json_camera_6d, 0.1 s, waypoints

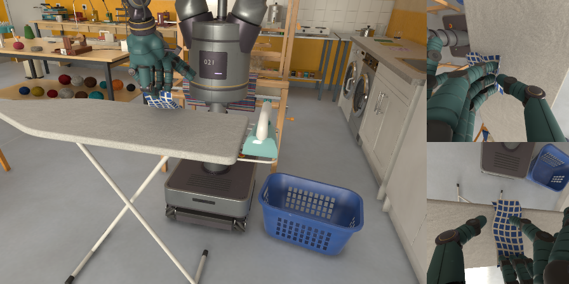R -251 -253 1255, 15 88 45, 99 -10 -13, 60, tips 0 -46 232, 37 164 207, 0 43 235, -37 164 207. L -218 -193 1101, 4 73 68, -23 67 -71, 0, tips 0 10 229, 37 -13 234, 0 -18 233, -37 -13 235. Camera 1340, 3 -89 -46
{"right": {"position": [-0.251, -0.253, 1.255], "rotation": [0.074, -0.461, 0.884, 0.986, -0.098, -0.134], "gripper": 0.060, "thumb": [0.000, -0.046, 0.232], "index": [0.037, 0.164, 0.207], "middle": [0.000, 0.043, 0.235], "ring": [-0.037, 0.164, 0.207]}, "left": {"position": [-0.218, -0.193, 1.101], "rotation": [0.972, 0.127, -0.196, -0.230, 0.671, -0.705], "gripper": 0.000, "thumb": [0.000, 0.010, 0.229], "index": [0.037, -0.013, 0.234], "middle": [0.000, -0.018, 0.233], "ring": [-0.037, -0.013, 0.235]}}

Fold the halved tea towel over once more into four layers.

{"right": {"position": [-0.201, -0.231, 1.245], "rotation": [0.161, -0.445, 0.881, 0.971, -0.090, -0.223], "gripper": 0.060, "thumb": [0.000, -0.045, 0.233], "index": [0.037, 0.164, 0.206], "middle": [0.000, 0.043, 0.235], "ring": [-0.037, 0.164, 0.207]}, "left": {"position": [-0.218, -0.193, 1.101], "rotation": [0.972, 0.126, -0.197, -0.230, 0.672, -0.704], "gripper": 0.000, "thumb": [0.000, -0.001, 0.223], "index": [0.037, -0.013, 0.234], "middle": [0.000, -0.003, 0.227], "ring": [-0.037, -0.013, 0.235]}}
